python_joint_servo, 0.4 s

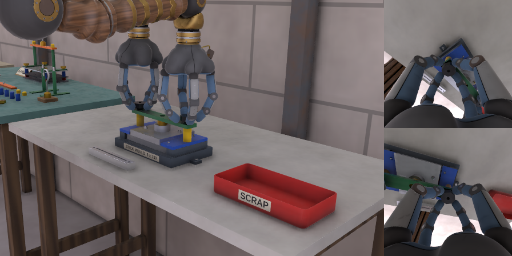R joints 13 6 -19 94 2 -99 126, 578 -203 120, 0 0 -100, -50 -87 0, 36, tips 0 -27 179, 29 0 179, 0 29 179, -28 0 180. L joints 24 26 -73 84 25 -92 -124, 577 -6 120, 0 0 -100, 99 13 0, 37, tips 0 28 179, 29 0 180, 0 -29 180, -29 0 180. Torso joints 644. Camera -178 -999 392, 67 69 -27, 72 -69 2
right.servo_j([0.227, 0.096, -0.332, 1.634, 0.028, -1.719, 2.203])
right.gripper.move(0.036)
right.move_thumb(0.000, -0.027, 0.179)
right.move_index(0.029, 0.000, 0.179)
right.move_middle(0.000, 0.029, 0.179)
right.move_ring(-0.028, 0.000, 0.180)
left.servo_j([0.425, 0.457, -1.280, 1.471, 0.434, -1.607, -2.167])
left.gripper.move(0.037)
left.move_thumb(0.000, 0.028, 0.179)
left.move_index(0.029, 0.000, 0.180)
left.move_middle(0.000, -0.029, 0.180)
left.move_ring(-0.029, 0.000, 0.180)
torso.move(0.644)

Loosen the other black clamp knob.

right.servo_j([0.283, 0.103, -0.395, 1.631, 0.040, -1.726, 1.858])
right.gripper.move(0.016)
right.move_thumb(0.000, -0.016, 0.174)
right.move_index(0.013, 0.000, 0.172)
right.move_middle(0.000, 0.015, 0.173)
right.move_ring(-0.013, 0.000, 0.172)
left.servo_j([0.388, 0.410, -1.188, 1.474, 0.378, -1.629, -1.866])
left.gripper.move(0.016)
left.move_thumb(0.000, 0.015, 0.173)
left.move_index(0.012, 0.000, 0.172)
left.move_middle(0.000, -0.012, 0.171)
left.move_ring(-0.011, 0.000, 0.171)
